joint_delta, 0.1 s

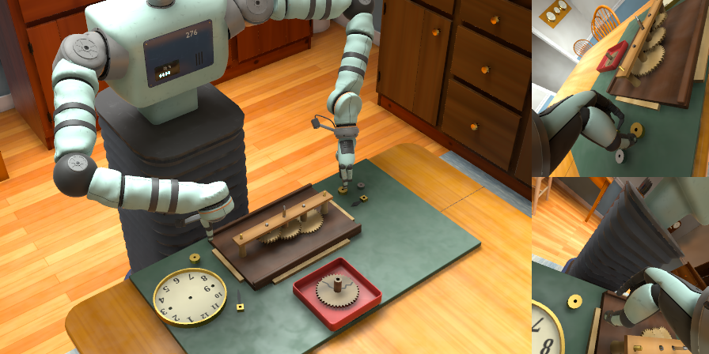R joints 65 44 -78 92 137 -93 -73, 361 -115 103, 0 0 -100, -90 44 0, 19, tips 13 17 104, 13 62 105, 5 36 62. L joints 35 81 -73 118 33 -29 59, 376 293 62, 0 0 -100, -87 50 0, 19, tips 13 -18 104, 13 -61 105, 5 -36 62. Torso joints 287. Base. Camera 1453 -682 1264, -64 43 -63, 58 81 -3

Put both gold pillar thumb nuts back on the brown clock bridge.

R507475469478514367381500t500501500i500500500m500500501 L499499501501499498503501t500501500i500499500m500500500 B500500500
